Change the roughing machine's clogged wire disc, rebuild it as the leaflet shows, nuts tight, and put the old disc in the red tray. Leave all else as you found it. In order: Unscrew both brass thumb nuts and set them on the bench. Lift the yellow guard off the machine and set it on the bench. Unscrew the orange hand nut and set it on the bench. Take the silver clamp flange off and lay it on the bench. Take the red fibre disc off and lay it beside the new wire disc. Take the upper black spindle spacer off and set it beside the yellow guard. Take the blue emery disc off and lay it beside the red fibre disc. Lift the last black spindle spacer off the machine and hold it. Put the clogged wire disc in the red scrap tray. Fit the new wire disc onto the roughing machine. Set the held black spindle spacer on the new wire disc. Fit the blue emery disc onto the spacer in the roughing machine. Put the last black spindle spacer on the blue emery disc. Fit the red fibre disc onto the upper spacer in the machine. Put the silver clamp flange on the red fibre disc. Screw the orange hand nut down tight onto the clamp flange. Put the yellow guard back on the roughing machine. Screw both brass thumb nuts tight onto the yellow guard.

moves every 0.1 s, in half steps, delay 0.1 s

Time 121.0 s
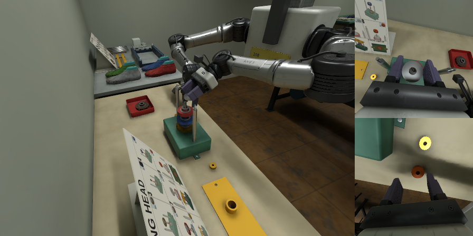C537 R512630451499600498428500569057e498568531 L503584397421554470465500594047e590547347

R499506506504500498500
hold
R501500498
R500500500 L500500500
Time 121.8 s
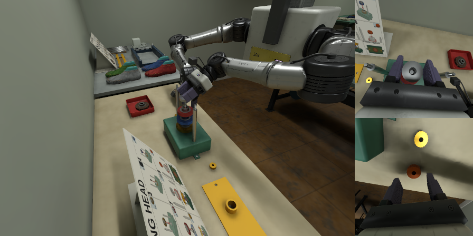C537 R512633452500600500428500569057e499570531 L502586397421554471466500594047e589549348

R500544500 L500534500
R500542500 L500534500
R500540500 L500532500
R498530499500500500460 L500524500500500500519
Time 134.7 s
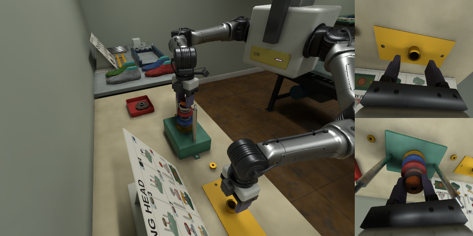C537 R505595398500600500562500422037e504552480 L538630316500600500536500407058e617575335

R499500497502620501500
R499500497502620501500e502502497
R499500497500620500500
R498500499500620500500e500500496
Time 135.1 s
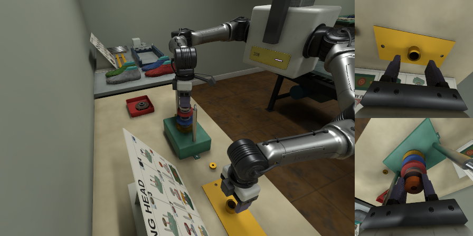C537 R505595398500600500467500406037e504552480 L539629316500600500536500407058e617575335

R498500499502620501500
R498500499500612500511
R500500500500570500500
hold
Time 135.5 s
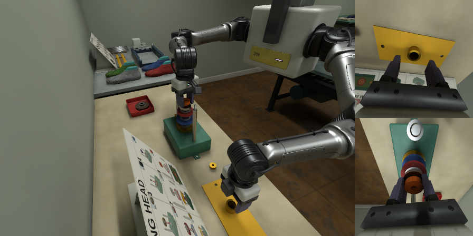C537 R505595398500600500411500455037e504553480 L539630316500600500536500407058e617575335

R500500500500504500500
hold
hold
hold
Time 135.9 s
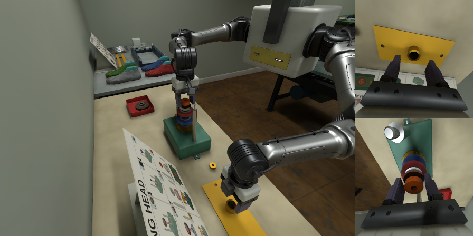C537 R505595398500600500406500465048e504553480 L538629315500600500536500407058e617575335

hold
R500500500500450500500e499490497
R500500500500400500500
R500500500500382500500
R500498500500382500500
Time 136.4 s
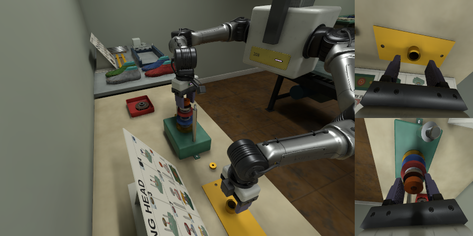C537 R505595398500600500441500419048e504552480 L538630315500600500536500407058e617576335

R500500500500380500500e500496500
R500500500502380501500
R500500500502382501500
R500500500501382498500e500494500
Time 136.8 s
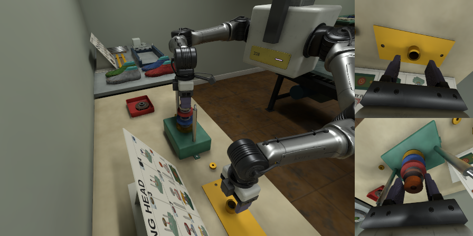C537 R505595398499600500527500404048e504552480 L538629315500600500536500407058e617575335

R500500500501382498500
R498500499500382500500
R501500498500380500500
R500500500500380500500e500496500
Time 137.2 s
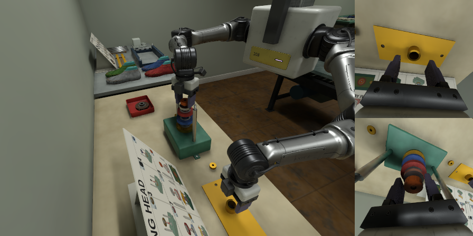C537 R505595398500600500592500461048e504552479 L538629315500600500536500407058e617575335

R500500500500382500500
R499500502500382500500
R500502500500380500500e499494502
R500500500500380500500
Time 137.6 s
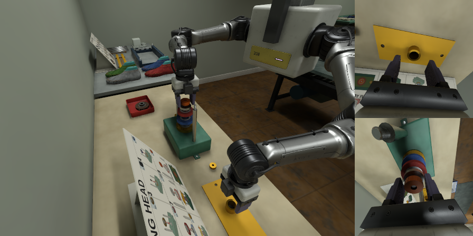C537 R505595398500600500593500537048e504551479 L538630315500600500536500407058e617575335

R500498500500382500500
R500498500500382500500
R500500500500380500500e500498500
R500500500500380500500
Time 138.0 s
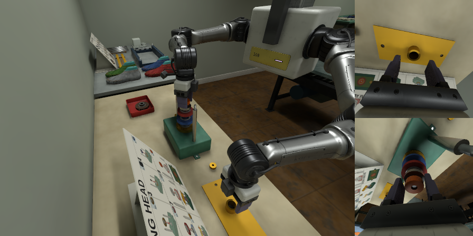C537 R505595398500600500518500598048e504550480 L538629315500600500536500407058e617575335

R500502500500382500500
R500502500500390500460e499496497
R500498500500430500460
R500498500500476500460
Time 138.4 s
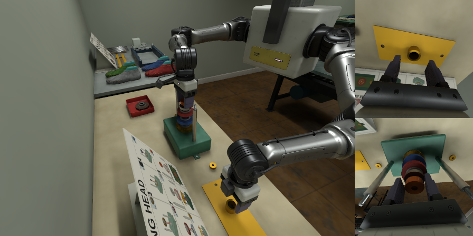C537 R505595398500600500447500585047e504550480 L539630315500600500536500407058e618576335

hold
R500500500500500500462
hold
R501500498500508500500
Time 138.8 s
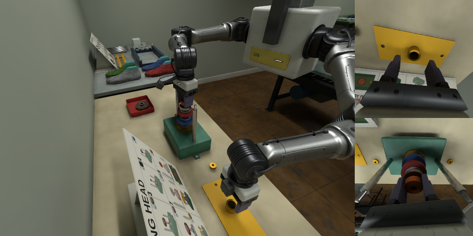C537 R505595398500600500446500584036e504550480 L538629315500600500536500407058e618576335

R501500498500550500500
R501500498500594500500
R501500498500616500500e500498500
R501500498500618500500
